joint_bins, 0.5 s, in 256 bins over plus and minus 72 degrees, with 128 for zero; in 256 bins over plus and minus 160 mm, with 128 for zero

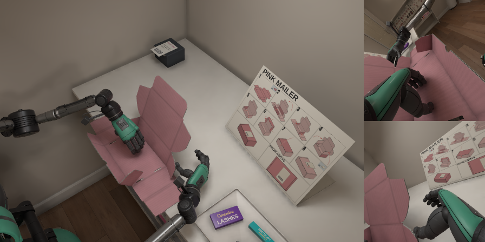R joints 46 33 -24 65 112 -38 -4, 693 -186 862, 18 93 -33, 98 -14 15, 69, tips 15 6 124, 21 90 125, 4 89 125, -12 90 121, -28 92 108. L joints 57 18 -37 80 67 -81 -53, 571 31 818, 11 -1 -99, -5 100 -1, 51, tips 15 -14 124, 21 -80 125, 4 -80 125, -12 -80 121, -28 -82 110. Torso joints 191. Base. Camera 288 -713 1820, 39 54 -75, 79 -61 -2

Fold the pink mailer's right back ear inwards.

132 126 123 126 132 102 130 184 128 129 128 128 126 128 128 127 128 128 126 128 128 126 128 128 128 128 128 128 128 128 139 128 128 128 128 128 128 128 128 128 128 128 128 128 128 128 128 128 128 128
